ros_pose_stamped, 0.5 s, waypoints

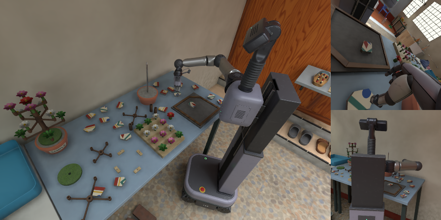R 421 -263 66, 0 0 -100, -18 98 0, 39, tips 13 4 105, 12 75 105, 5 36 63, -8 34 55. Base. Camera 282 779 867, 15 -70 -69, -97 -26 5
pose: {position: {x: 0.4209, y: -0.2627, z: 0.0662}, orientation: {x: -0.091, y: 0.996, z: -0.002, w: 0.001}}
gripper: {position: 0.0391}
thumb: {thumb_x: 0.0126, thumb_y: 0.0039, thumb_z: 0.1046}
index: {index_x: 0.0121, index_y: 0.0750, index_z: 0.1054}
middle: {middle_x: 0.0053, middle_y: 0.0363, middle_z: 0.0625}
ring: {ring_x: -0.0085, ring_y: 0.0336, ring_z: 0.0554}
base: {forward: 0.0000, left: 0.0000, turn_left: 0.000}

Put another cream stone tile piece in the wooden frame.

pose: {position: {x: 0.5126, y: -0.3097, z: 0.0659}, orientation: {x: 0.266, y: 0.964, z: -0.004, w: 0.003}}
gripper: {position: 0.0390}
thumb: {thumb_x: 0.0126, thumb_y: 0.0041, thumb_z: 0.1047}
index: {index_x: 0.0121, index_y: 0.0748, index_z: 0.1054}
middle: {middle_x: 0.0054, middle_y: 0.0364, middle_z: 0.0619}
ring: {ring_x: -0.0085, ring_y: 0.0336, ring_z: 0.0551}
base: {forward: -0.0001, left: 0.0002, turn_left: 0.000}
